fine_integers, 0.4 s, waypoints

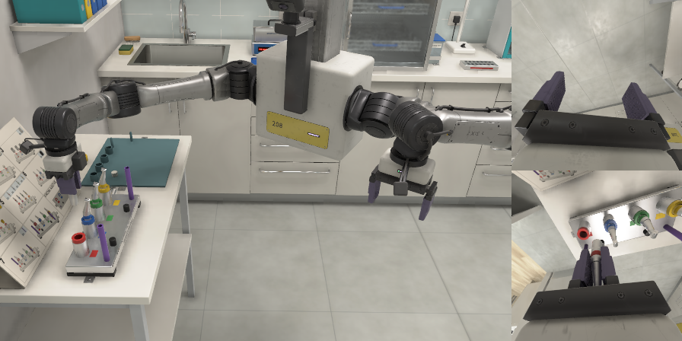R 648 -327 210, 0 0 -100, -89 -46 0, 16. L 399 398 303, 0 0 -100, 0 -100 0, 94. Base. Camera 1210 562 851, -72 -45 -53, -54 84 2
64825,-32726,20963,26816,-16345,-45,1611,39942,39767,30318,-31403,7,3,9400,0,0,0

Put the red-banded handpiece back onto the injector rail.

67657,-29779,15266,27523,-15152,33,16,39909,39777,30306,-31413,7,1,9400,4,-7,3
